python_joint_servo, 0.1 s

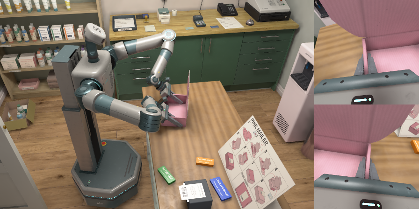R joints 98 29 -120 135 -153 87 -63, 597 -114 21, 78 3 -63, 4 -100 0, 10. L joints 104 24 -126 136 32 -86 128, 587 115 21, 76 2 -65, 4 -100 0, 9. Torso joints 634. Base. Camera 622 -1347 1192, -11 77 -63, 99 13 -1
right.servo_j([1.703, 0.509, -2.092, 2.362, -2.673, 1.515, -1.096])
right.gripper.move(0.010)
left.servo_j([1.813, 0.415, -2.200, 2.368, 0.566, -1.501, 2.226])
left.gripper.move(0.009)
torso.move(0.634)
base.move(0.000, 0.000, 0.000)

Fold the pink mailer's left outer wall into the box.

right.servo_j([1.645, 0.465, -2.179, 2.355, -2.855, 1.611, -1.028])
right.gripper.move(0.009)
left.servo_j([1.821, 0.418, -2.198, 2.359, 0.577, -1.482, 2.211])
left.gripper.move(0.007)
torso.move(0.631)
base.move(-0.001, 0.000, -0.001)
